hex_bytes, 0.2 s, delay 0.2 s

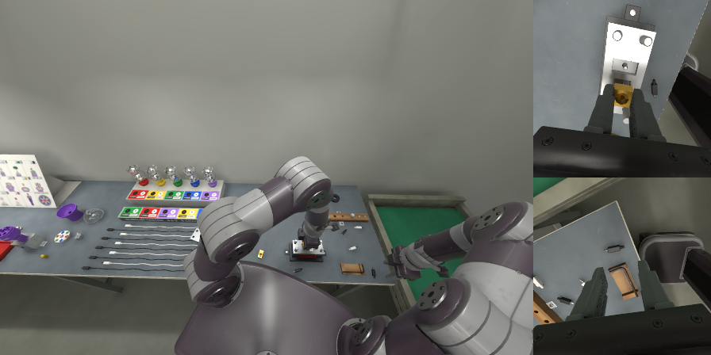R 465 738 174, -1 100 0, -25 0 -97, 42. L 165 750 277, 0 100 0, -3 0 -100, 24. Base. Camera 867, 0 76 65, 100 0 0

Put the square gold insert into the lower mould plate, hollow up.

8008008008008008008E07FF80083E800800800FFF800800800
